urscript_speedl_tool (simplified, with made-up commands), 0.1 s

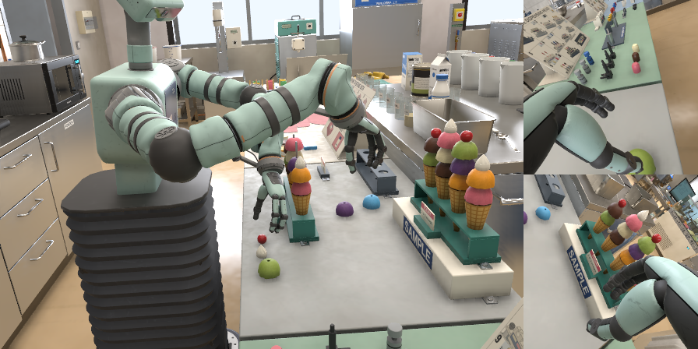R 183 307 836, 0 100 1, 85 0 52, 38, tips 12 14 104, 18 64 106, 4 64 105. L -21 457 906, -31 93 -19, -52 0 85, 64, tips 13 -1 105, 18 -77 105, 4 -78 106. Base. Camera 1398, -2 35 94, 100 6 0

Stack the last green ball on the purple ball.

right: speedl(in_tool([0.000, 0.000, 0.000, 0.00, 0.00, 0.00]), a=5)
right: rq_move(135)
right: set_thumb([0.000, 0.000, 0.000])
right: set_index([0.000, 0.000, 0.000])
right: set_middle([0.000, 0.000, 0.000])
left: speedl(in_tool([-0.086, 0.007, 0.200, 0.00, 0.00, 0.00]), a=5)
left: rq_move(51)
left: set_thumb([0.000, 0.000, 0.000])
left: set_index([0.000, 0.000, 0.000])
left: set_middle([0.000, 0.000, 0.000])
set_base([0.000, 0.000, 0.00])
